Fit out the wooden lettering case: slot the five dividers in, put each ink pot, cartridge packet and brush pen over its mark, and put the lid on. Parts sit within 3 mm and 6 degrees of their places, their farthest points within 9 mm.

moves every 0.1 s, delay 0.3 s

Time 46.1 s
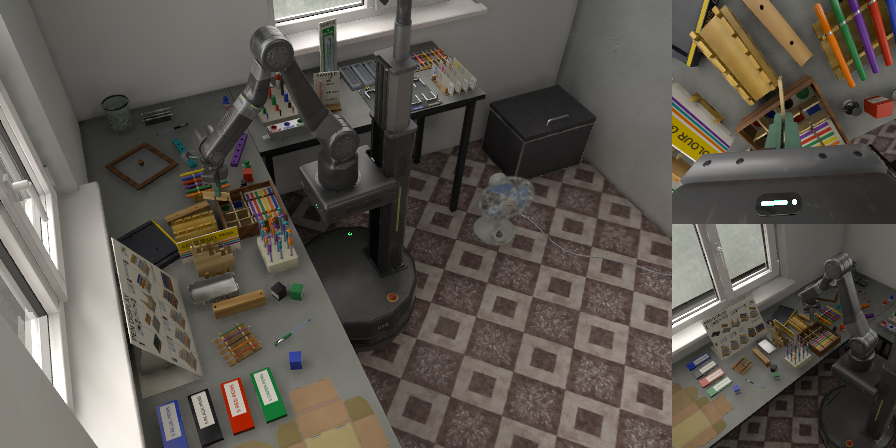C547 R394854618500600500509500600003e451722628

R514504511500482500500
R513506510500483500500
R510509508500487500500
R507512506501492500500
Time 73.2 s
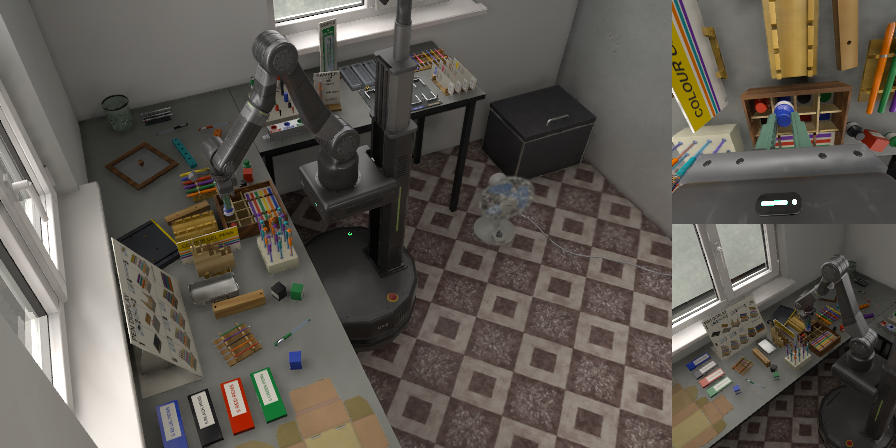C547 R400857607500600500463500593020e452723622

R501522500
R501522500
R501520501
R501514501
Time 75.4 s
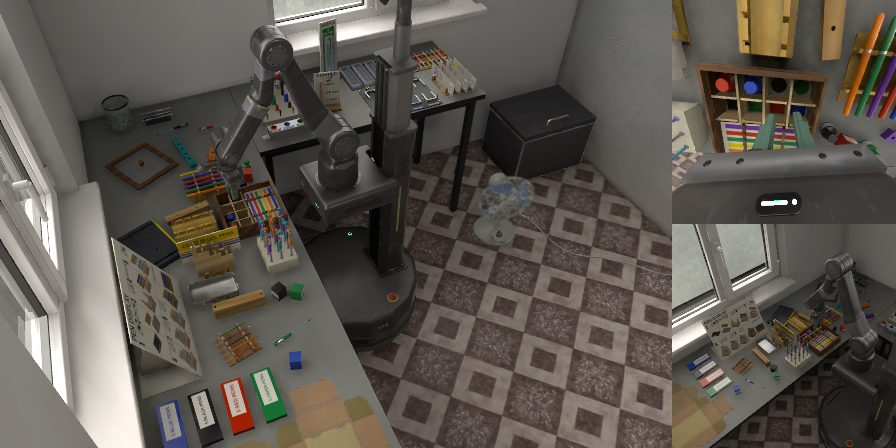C547 R404861630500600500442500581030e450722632

R505510535501488500500
R503515520501493500500
R502513508
R501508503
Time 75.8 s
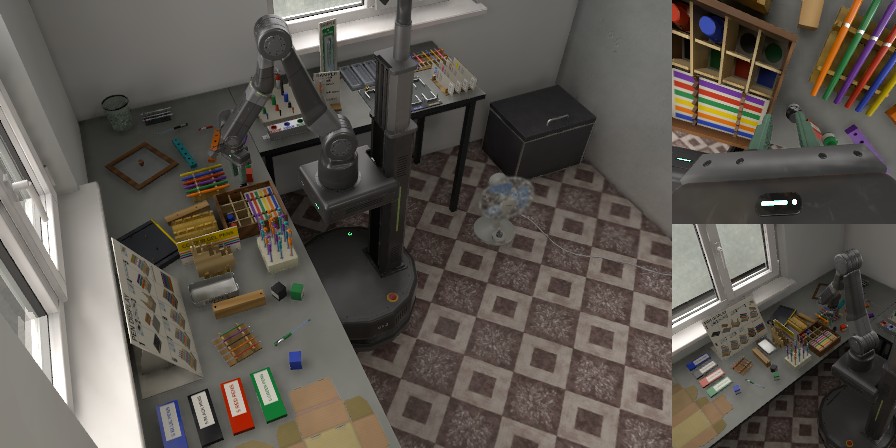C547 R407862651500600499425501566033e448722642

hold
hold
hold
hold
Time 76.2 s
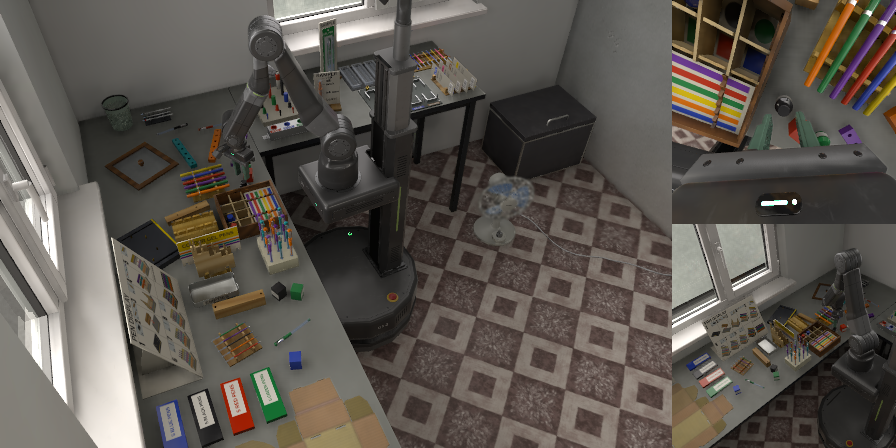C547 R407867654500600500422501562033e444724643

hold
R501500499
hold
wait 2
R500504499
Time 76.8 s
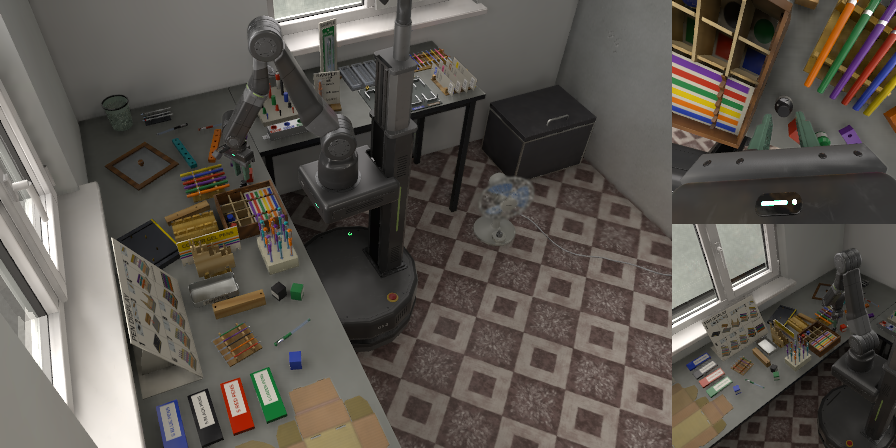C547 R407867654500600500422500563033e443724642

R500510499
R501513499
R501513500
R501510500
R501507500
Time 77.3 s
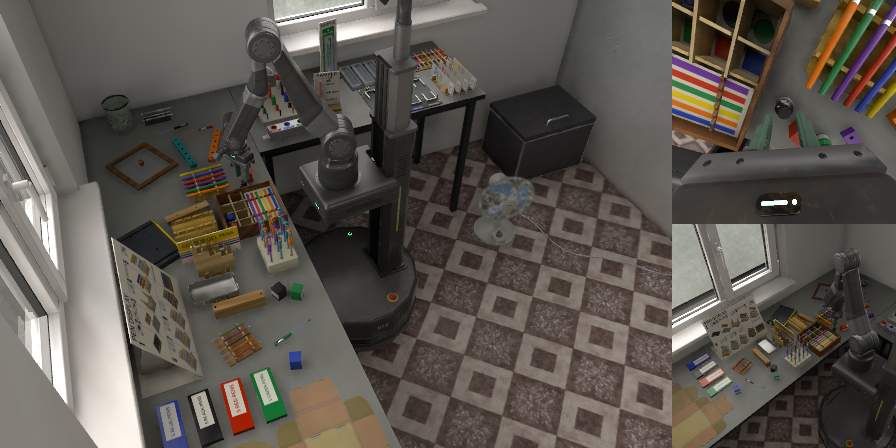C547 R407870654500600500422500563033e440726642

hold
hold
hold
R500500500500500501493
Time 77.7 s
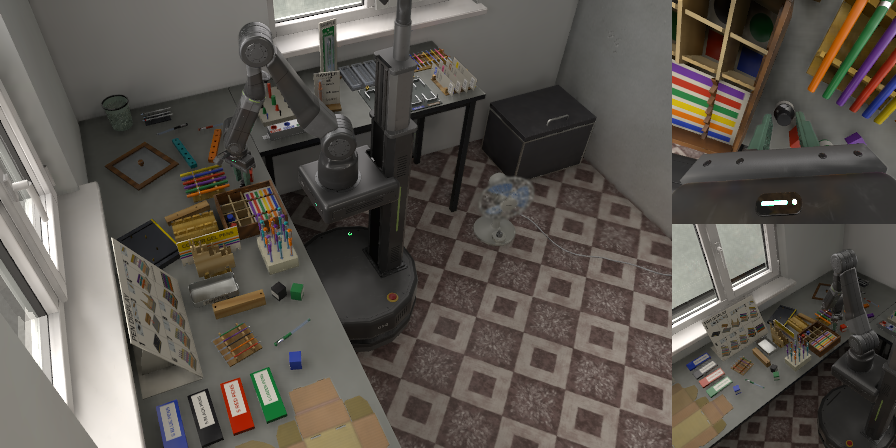C547 R407874654501600500422501563033e436728641

hold
R501499500
R501499500500500500493
hold
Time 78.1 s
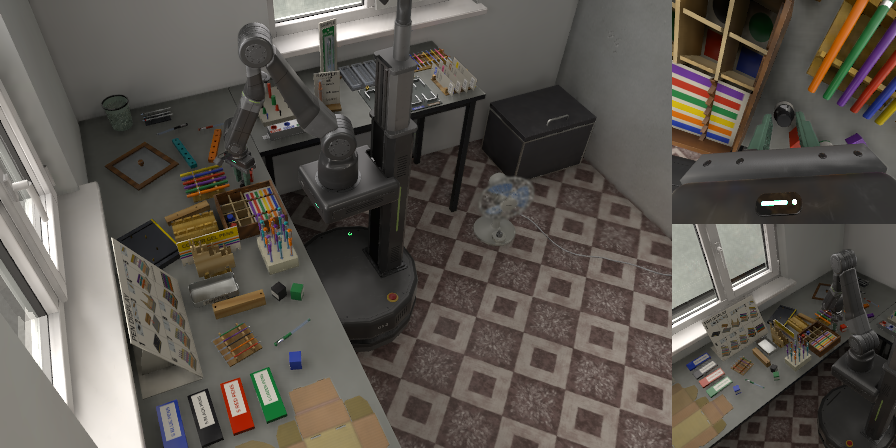C547 R407874654500600500422500563028e436728641

R501500500500500500493
hold
hold
hold
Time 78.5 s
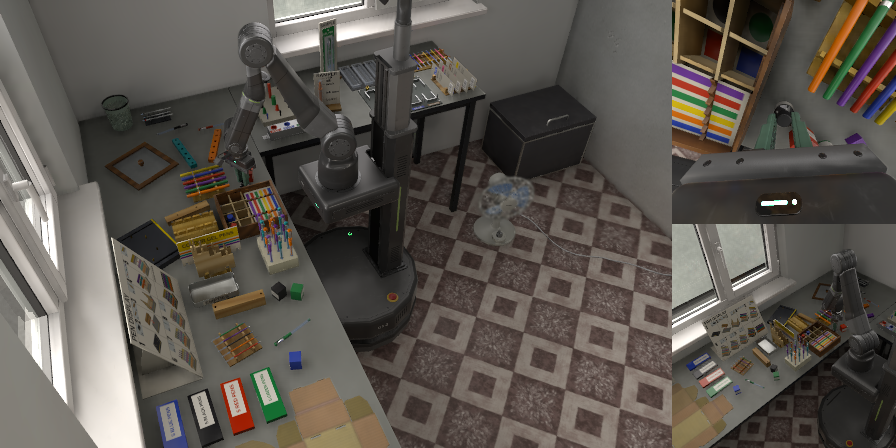C547 R407874654500600500422500563020e436728641

hold
R501490500
R501479499
R499466493500502500500
R496459485500506500500
R492464472500512500500
R489475459500517500500
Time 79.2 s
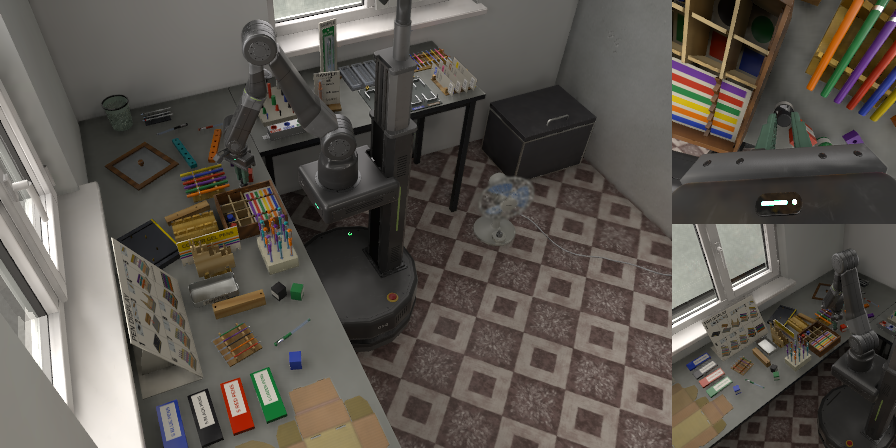C547 R407868654500600500422500563020e445723642

R487484453500519500500
R487489453499519500500
R487494454499519500500
R488499457499518500500
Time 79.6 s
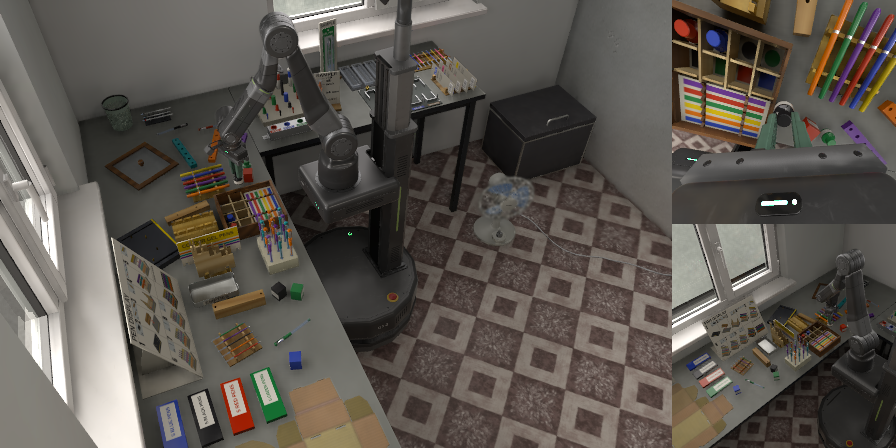C547 R403855640500600501436499577020e455719637

R491507468500514500500
R494513480500509501500
R498512491
R500507498499501500500
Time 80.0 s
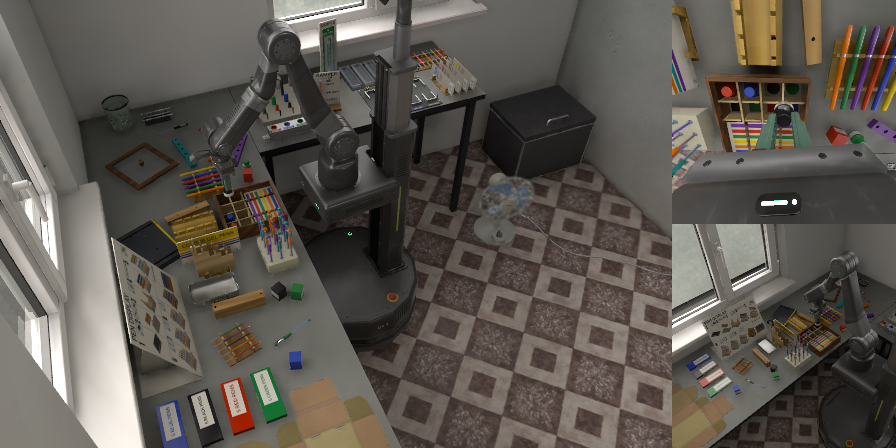C547 R397853621500600500459500591020e453721629

R501503501
hold
hold
R501506500
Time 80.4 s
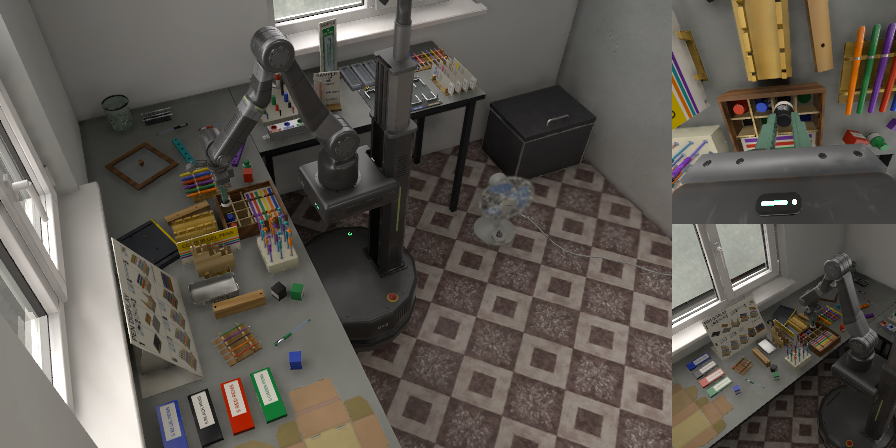C547 R396857618500600500464500593020e450723626

R500513500
R500519501
R501522501
R501522500
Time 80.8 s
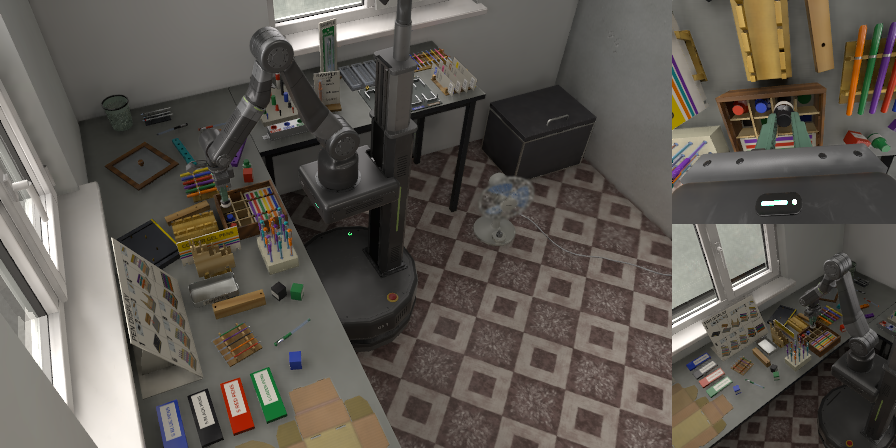C547 R396859618500600500464500593020e447725625

R501519500
R501514501
R501509501500500500510
R501503500500500500505
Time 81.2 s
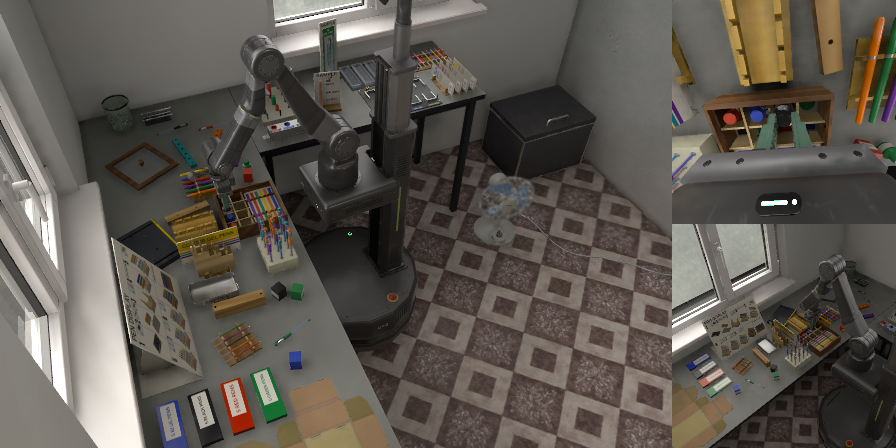C547 R396869618500600500464500593020e440729622

R501500500
hold
hold
hold
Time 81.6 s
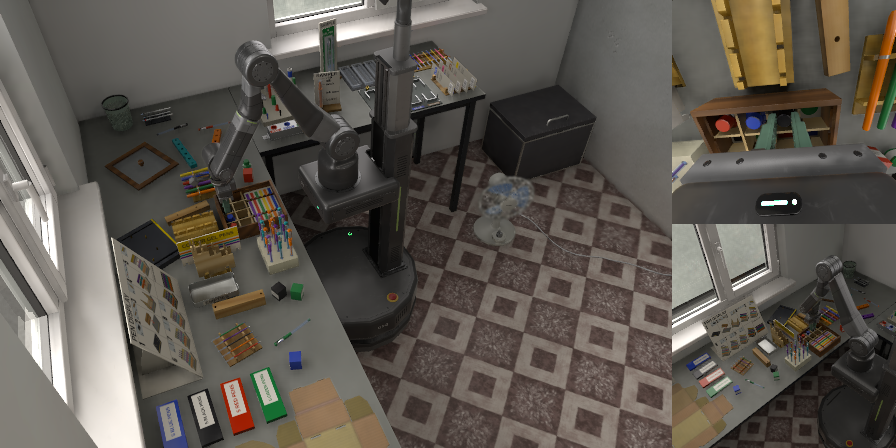C547 R396872618500600500464500593030e439731621

hold
hold
R501490501
R501481504500498501500
R503478517500492501500
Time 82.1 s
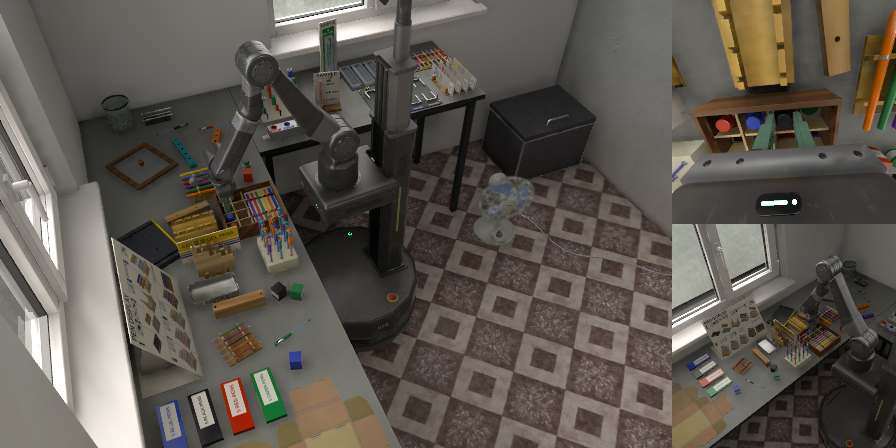C547 R396872618500600500464500593025e439731621

R506481531500485500508
R507487540500482499500
R507492542500481500500
R506495541500481500500
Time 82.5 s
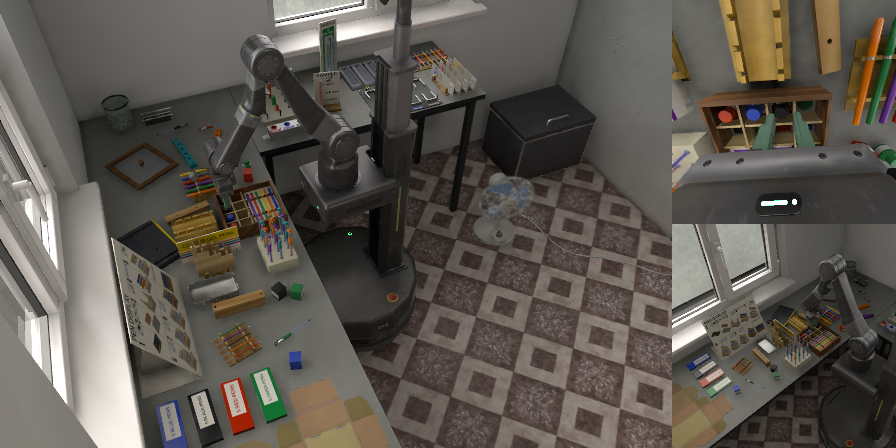C547 R397865622499600500456500590025e445726627

R507496541501481500500
R507497541501480500500
R507497541501480500500
R507498541500481500500
